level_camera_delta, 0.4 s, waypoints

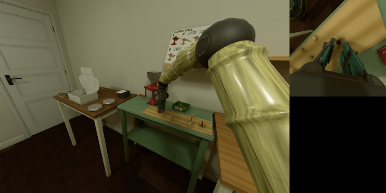R 137 379 718, -1 100 0, -5 0 100, 25. Camera 1285, 0 36 93, 100 0 0

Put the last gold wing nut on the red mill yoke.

R489517499500499500500
